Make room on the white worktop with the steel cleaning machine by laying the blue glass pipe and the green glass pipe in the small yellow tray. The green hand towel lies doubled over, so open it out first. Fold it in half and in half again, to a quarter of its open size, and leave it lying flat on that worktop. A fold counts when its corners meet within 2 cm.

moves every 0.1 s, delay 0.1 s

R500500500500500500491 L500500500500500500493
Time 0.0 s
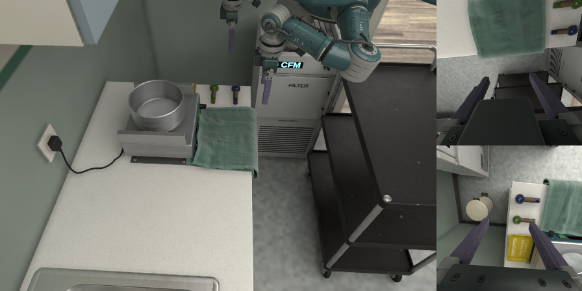C552 R511677505500600500495500400080e536622554 L534667428500600500505500600080e582619403

R499501502499500500500 L500502501500501500500
R499502505498501501481 L500505503501503500486
R495505515494503503500 L500516508503510501500
R491509528489506505480 L500528515506519503492
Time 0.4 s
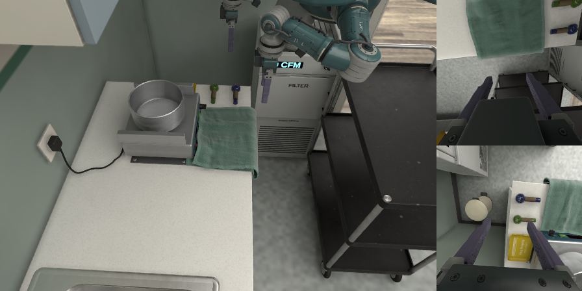C552 R511677506500600499494499400072e536622556 L534668429500600500507500600068e582619403

R487513541484508506500 L500540522509526504500
R486514547482509507489 L499545525510530504495
R484514549481509508500 L499547526510531504500
R484515549481510508490 L499547525510531504496
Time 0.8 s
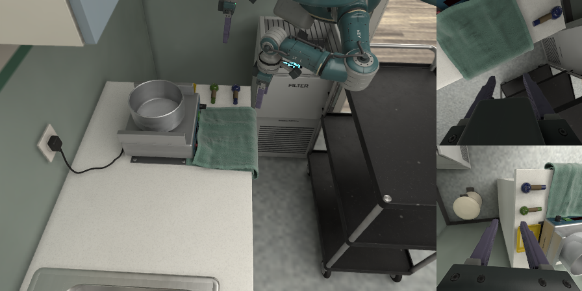C552 R506681520490597480486479403044e540629579 L534683436498599512538490592055e584626403

R484515549481510508500 L496543528510531506500
R484514550481509508500 L491537534511531508497
R484513549481509508500 L485528540512530510500
R485511546483509507500 L479520544513529512496
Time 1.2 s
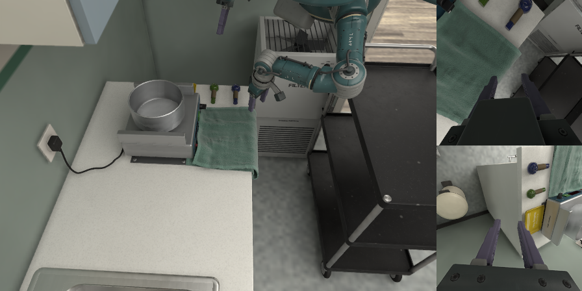C552 R499688542474585455477449417034e556635602 L532701450499596529577483561048e582636406

R488509536487507506500 L475515546513529513500
R492505522492504504500 L474512547513528513500
R496503510497502502500 L475511546513527513500
L477510543513525513500
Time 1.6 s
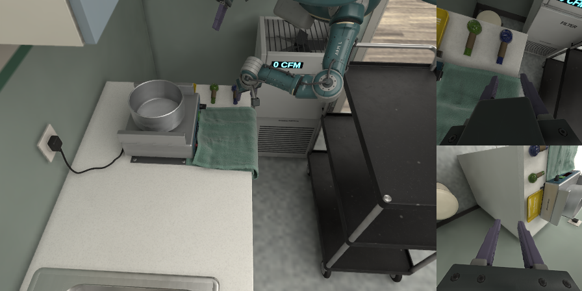C552 R495691554464575444475435428034e567637610 L524707466498590544595488528044e575650416

L482508533510519510500
R500500499500500500500 L489505519506512506500
L495502508
L499501502501502501500
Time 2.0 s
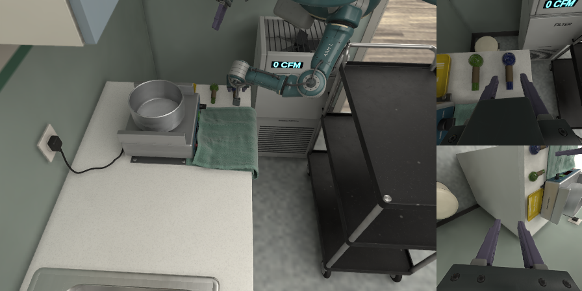C552 R495691555463574444475434429034e567637610 L516710480501582557600499500044e567657425

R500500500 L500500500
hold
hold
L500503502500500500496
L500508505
